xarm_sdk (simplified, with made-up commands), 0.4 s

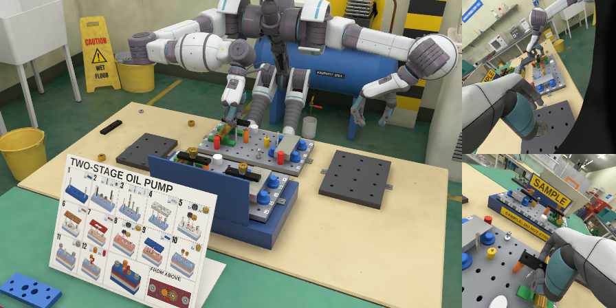R 711 36 94, 3 1 -100, 100 -9 3, 9, tips 24 37 133, 27 75 135, 9 56 78. L 717 501 197, -1 1 -100, -17 99 1, 40, tips 21 -28 153, 33 -88 155, 9 -88 155. Base. Camera 2013 506 877, -78 -29 -55, -35 94 -1
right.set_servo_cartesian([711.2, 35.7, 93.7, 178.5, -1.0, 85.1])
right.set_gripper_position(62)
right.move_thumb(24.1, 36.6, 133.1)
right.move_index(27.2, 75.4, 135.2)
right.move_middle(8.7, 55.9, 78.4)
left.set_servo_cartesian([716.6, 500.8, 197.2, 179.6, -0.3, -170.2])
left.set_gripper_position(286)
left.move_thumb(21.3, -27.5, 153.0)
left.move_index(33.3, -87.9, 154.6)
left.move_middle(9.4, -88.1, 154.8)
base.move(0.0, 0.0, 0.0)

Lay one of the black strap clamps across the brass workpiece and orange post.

right.set_servo_cartesian([711.3, 35.7, 80.0, 178.5, -1.0, 85.1])
right.set_gripper_position(0)
right.move_thumb(25.3, 45.9, 129.5)
right.move_index(28.9, 64.6, 129.9)
right.move_middle(8.7, 56.0, 78.3)
left.set_servo_cartesian([716.7, 500.9, 197.1, 179.6, -0.3, -170.2])
left.set_gripper_position(287)
left.move_thumb(21.5, -27.2, 153.1)
left.move_index(33.3, -87.8, 154.6)
left.move_middle(9.4, -88.1, 154.9)
base.move(0.0, 0.2, 0.0)
